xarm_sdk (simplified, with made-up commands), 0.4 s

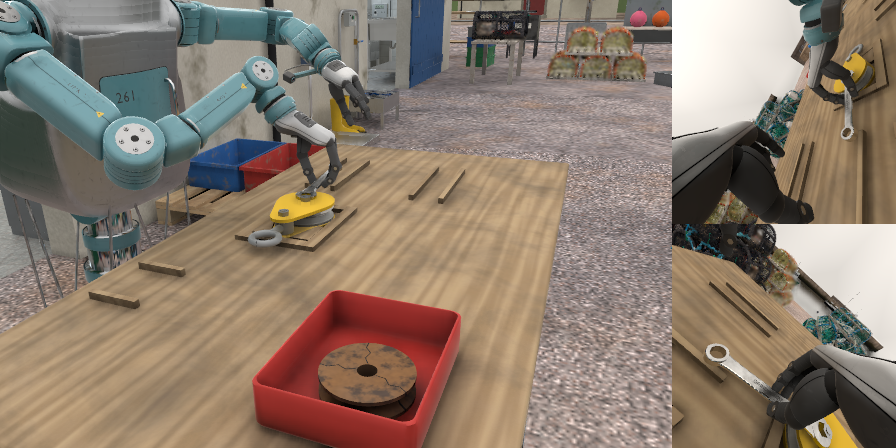R 513 49 910, 5 4 -100, 100 0 5, 13, tips 16 33 124, 24 60 126, 7 61 125. L 517 252 992, 42 1 -91, -71 63 -32, 49, tips 16 -3 124, 15 -90 125, 6 -43 74. Base. Camera 970 -929 1243, -37 85 -37, 92 39 -2
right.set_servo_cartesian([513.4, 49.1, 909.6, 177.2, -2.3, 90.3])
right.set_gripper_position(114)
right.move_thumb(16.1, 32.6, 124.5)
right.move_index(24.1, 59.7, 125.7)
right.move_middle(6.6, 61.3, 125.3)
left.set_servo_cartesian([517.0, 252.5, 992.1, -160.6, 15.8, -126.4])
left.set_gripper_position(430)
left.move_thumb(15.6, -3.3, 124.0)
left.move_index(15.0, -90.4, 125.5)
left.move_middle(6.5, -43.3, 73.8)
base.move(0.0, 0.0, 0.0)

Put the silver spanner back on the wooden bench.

right.set_servo_cartesian([503.6, 54.4, 949.1, 177.3, -2.2, 90.3])
right.set_gripper_position(0)
right.move_thumb(18.5, 49.6, 118.7)
right.move_index(22.5, 52.0, 123.0)
right.move_middle(5.8, 52.8, 121.7)
left.set_servo_cartesian([516.7, 252.5, 992.3, -160.6, 15.8, -126.4])
left.set_gripper_position(433)
left.move_thumb(15.9, -3.0, 124.1)
left.move_index(15.2, -90.8, 124.8)
left.move_middle(6.5, -43.3, 73.9)
base.move(-0.1, 0.0, 0.0)
